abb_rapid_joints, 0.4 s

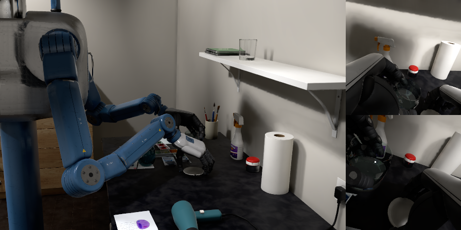R joints 6 31 -32 121 5 -72 61, 622 -155 27, 12 24 -96, 97 -21 6, 85, tips 22 13 177, 30 115 178, 5 122 178, -18 116 173, -39 117 155. L joints 16 27 -44 120 6 -52 81, 644 -52 133, 21 -69 -70, -98 -15 -15, 65, tips 21 -20 177, 29 -105 178, 5 -107 177, -18 -102 173, -38 -122 156. Torso joints 412. Camera 182 -1675 663, 21 95 -24, 98 -22 2
T_ROB_R: MoveAbsJ [6.2,31.5,-31.8,121.4,5.0,-72.1,60.5], vmax, fine, tool0;
T_ROB_R: g_MoveTo 84.8;
T_ROB_R: Set_thumb [21.7,12.6,176.9];
T_ROB_R: Set_index [29.8,115.4,178.1];
T_ROB_R: Set_middle [5.5,122.2,178.2];
T_ROB_R: Set_ring [-17.8,116.2,172.7];
T_ROB_R: Set_little [-38.6,116.7,155.4];
T_ROB_L: MoveAbsJ [15.8,26.8,-44.5,120.3,5.9,-52.5,80.5], vmax, fine, tool0;
T_ROB_L: g_MoveTo 64.6;
T_ROB_L: Set_thumb [21.5,-19.7,176.6];
T_ROB_L: Set_index [29.4,-104.5,178.1];
T_ROB_L: Set_middle [5.0,-106.7,177.5];
T_ROB_L: Set_ring [-17.6,-101.8,172.6];
T_ROB_L: Set_little [-38.0,-121.7,156.4];
Set_torso [411.8];

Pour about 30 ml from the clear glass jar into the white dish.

T_ROB_R: g_MoveTo 70.0;
T_ROB_R: Set_thumb [21.4,21.7,176.8];
T_ROB_R: Set_index [29.6,111.7,178.0];
T_ROB_R: Set_middle [5.6,116.9,177.7];
T_ROB_R: Set_ring [-17.6,114.8,172.6];
T_ROB_R: Set_little [-38.6,116.4,155.4];
T_ROB_L: MoveAbsJ [15.9,26.8,-44.5,120.3,6.1,-52.4,80.5], vmax, fine, tool0;
T_ROB_L: g_MoveTo 50.1;
T_ROB_L: Set_thumb [21.5,-50.7,170.6];
T_ROB_L: Set_index [28.9,-87.0,174.9];
T_ROB_L: Set_middle [5.4,-98.5,175.5];
T_ROB_L: Set_ring [-17.3,-98.1,171.7];
T_ROB_L: Set_little [-39.1,-127.4,154.5];
